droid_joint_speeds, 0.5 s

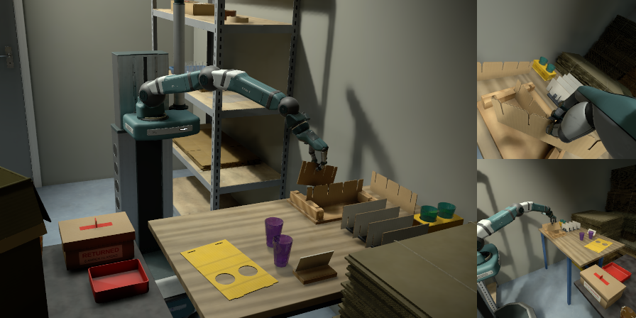R joints -26 65 40 35 15, 771 373 153, -1 17 -98, 97 24 3, 0, tips 15 37 124, 21 51 125, 4 53 125. Torso joints 612. Base. Camera 2057 -684 760, -82 46 -34, 48 88 4

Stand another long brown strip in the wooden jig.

[-0.07, -0.23, 0.64, -0.68, 0.94, 1.00, 0.000, 0.000, 0.000, 0.000, 0.000, 0.000, 0.000, 0.000, 0.000, 0.000, 0.000, 0.000, 0.000]
